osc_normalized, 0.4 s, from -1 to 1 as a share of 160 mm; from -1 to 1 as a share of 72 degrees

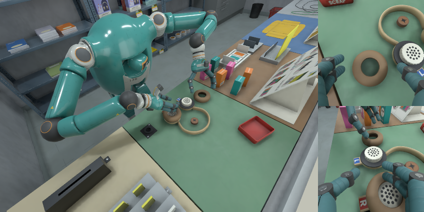R 436 -24 72, 18 81 -56, 98 -20 3, 40, tips 0 -29 146, 12 28 146, -12 28 147. L 479 160 66, 49 -31 -81, -53 -85 0, 97, tips 0 57 146, 12 -57 146, -12 -57 146. Base. Camera 775 -363 578, -54 41 -74, 68 73 -10

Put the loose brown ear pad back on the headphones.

[0.000, 0.000, 0.000, 0.000, 0.000, 0.000, 0.29, 0.000, 0.000, 0.000, 0.000, 0.000, 0.000, 0.000, 0.000, 0.000, 0.001, -0.006, -0.063, 0.000, 0.000, 0.000, -0.55, 0.000, 0.000, 0.000, 0.000, 0.000, 0.000, 0.000, 0.000, 0.000, 0.000, 0.000, 0.000]
